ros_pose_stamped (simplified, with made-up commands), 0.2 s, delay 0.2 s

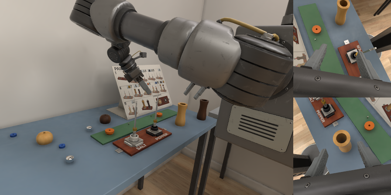R 427 -221 162, 19 62 -76, 96 -30 0, 66. L 532 12 195, -34 -55 -77, -85 52 1, 66. Camera -19 605 392, 65 -71 -28, -72 -69 9
right_pose: {position: {x: 0.4268, y: -0.2207, z: 0.1621}, orientation: {x: -0.755, y: -0.557, z: -0.277, w: 0.204}}
right_gripper: {position: 0.0661}
left_pose: {position: {x: 0.5318, y: 0.0116, z: 0.1946}, orientation: {x: 0.462, y: -0.818, z: 0.165, w: 0.300}}
left_gripper: {position: 0.0659}

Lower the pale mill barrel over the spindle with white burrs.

right_pose: {position: {x: 0.4080, y: -0.3241, z: 0.1564}, orientation: {x: -0.766, y: -0.543, z: -0.281, w: 0.196}}
left_pose: {position: {x: 0.4743, y: -0.0720, z: 0.1775}, orientation: {x: 0.563, y: -0.751, z: 0.205, w: 0.276}}
